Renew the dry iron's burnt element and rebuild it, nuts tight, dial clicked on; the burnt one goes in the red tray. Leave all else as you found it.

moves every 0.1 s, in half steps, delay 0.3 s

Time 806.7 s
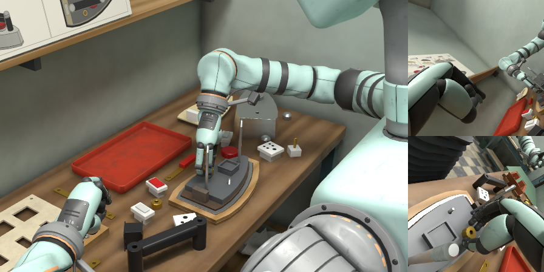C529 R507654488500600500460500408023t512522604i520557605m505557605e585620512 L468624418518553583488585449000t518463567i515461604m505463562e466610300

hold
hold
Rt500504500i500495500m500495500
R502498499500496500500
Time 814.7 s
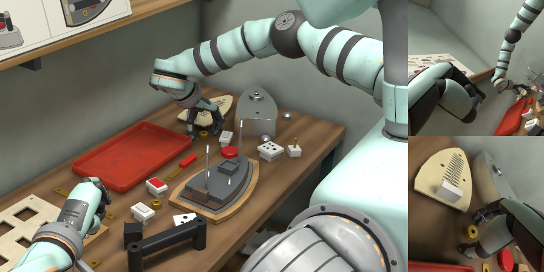C529 R505661541500600500585500552046t513512604i519572605m506569605e547585502 L467624419518553583488585449000t518463567i515461604m505463562e466610300

R500428441510516505500
R502454425511548507500
R503484418510576505500
R505504414510596501500
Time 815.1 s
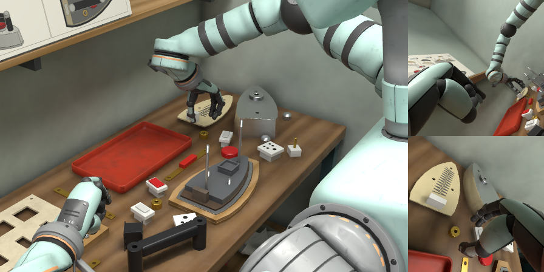C529 R504646534496600506586500550041t513513604i520566605m506566605e551572502 L468624418518553583488585449000t518463567i515461604m505463562e466610300

R508514415508606497500
R510516418506608498500
R515512429505606497500
R519508441504608495500
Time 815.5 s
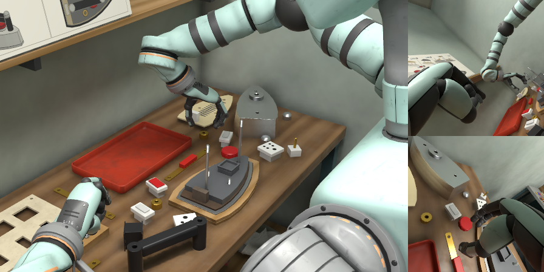C529 R505645516502599516599501486040t513513604i520566605m506566605e546574499 L467624418518553583488585449000t518463567i515461604m505463562e466610300

R524504452502608496500
R526500462501608497500
R529496467498608497500e593542550
R531494471496608498500e607540546
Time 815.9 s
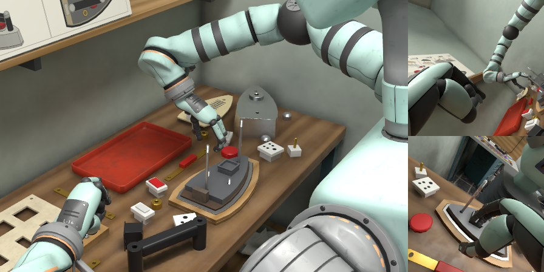C529 R508647503516598513559501419040t513513604i520566605m506566605e553582506 L467624418518553583488585449000t518463567i515461604m505463562e466610300

R532498475496604498500
R528502477496594498500
R520510483496570498500
R514514489497546499500
